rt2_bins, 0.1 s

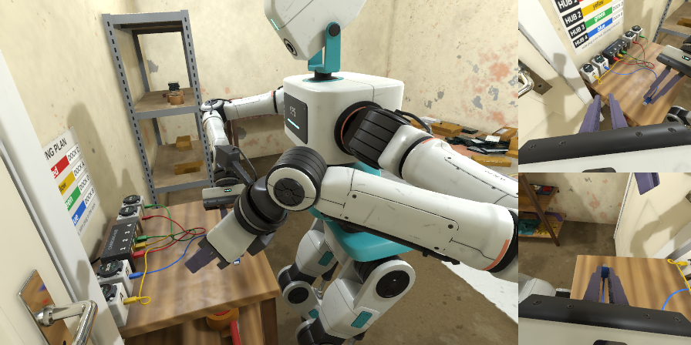R 343 150 59, 2 71 -70, 100 -3 0, 16. L 408 298 182, 57 -42 -71, -60 -80 0, 19. Base. Camera 347 692 511, -13 -90 -41, -98 17 -7

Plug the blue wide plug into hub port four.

0 136 120 130 128 128 114 255 128 128 128 128 128 128 217 128 128 128
